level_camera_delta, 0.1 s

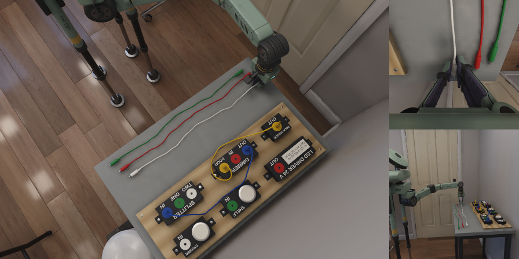R 238 991 456, 4 100 3, -60 0 80, 11. Base. Camera 1011, 0 96 26, 100 0 0

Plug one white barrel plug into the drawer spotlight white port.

R493475486500498500489 B500500500
